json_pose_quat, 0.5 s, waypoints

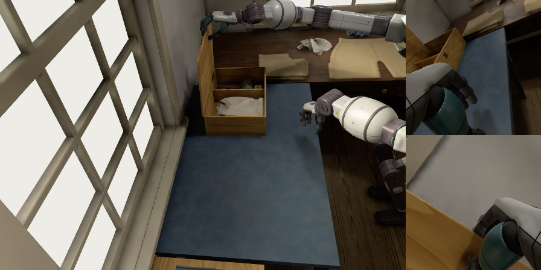R 1107 -126 414, 67 0 -74, 74 0 67, 19, tips 22 40 152, 29 77 153, 6 80 154. L 606 215 109, 0 0 -100, -47 88 0, 50, tips 21 -23 153, 30 -94 154, 5 -93 154. Base. Camera 829 1408 1156, 18 -72 -67, -98 -14 -11
{"right": {"position": [1.107, -0.126, 0.414], "rotation": [0.255, 0.660, 0.660, 0.252], "gripper": 0.019, "thumb": [0.022, 0.040, 0.152], "index": [0.029, 0.077, 0.153], "middle": [0.006, 0.080, 0.154]}, "left": {"position": [0.606, 0.215, 0.109], "rotation": [0.002, -0.245, 0.970, -0.001], "gripper": 0.050, "thumb": [0.021, -0.023, 0.153], "index": [0.030, -0.094, 0.154], "middle": [0.005, -0.093, 0.154]}, "base": [0.000, 0.000, 0.000]}

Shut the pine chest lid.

{"right": {"position": [1.066, -0.127, 0.413], "rotation": [0.277, 0.649, 0.653, 0.277], "thumb": [0.021, 0.038, 0.153], "index": [0.029, 0.077, 0.155], "middle": [0.006, 0.079, 0.154]}, "left": {"rotation": [0.003, -0.239, 0.971, -0.004], "thumb": [0.021, -0.021, 0.153]}}
